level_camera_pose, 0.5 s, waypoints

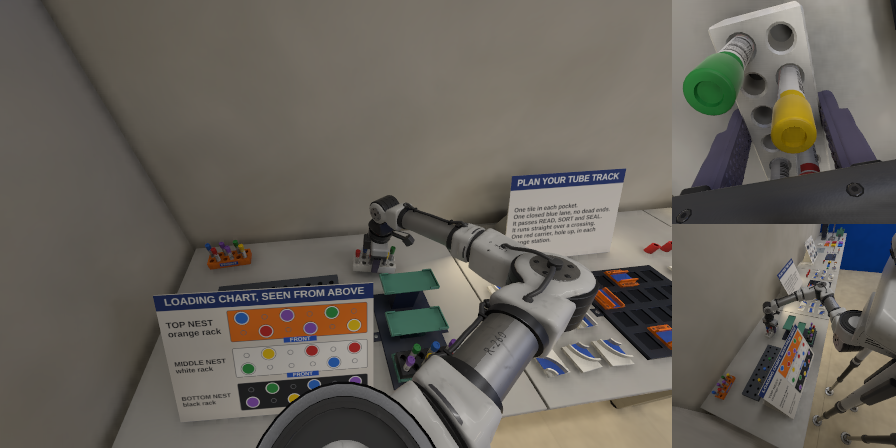R 127 619 492, -2 100 0, -8 0 -100, 49. Base. Camera 1463, 0 67 74, 100 0 0
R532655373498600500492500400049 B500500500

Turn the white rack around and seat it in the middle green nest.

R546627368498600500438499421040
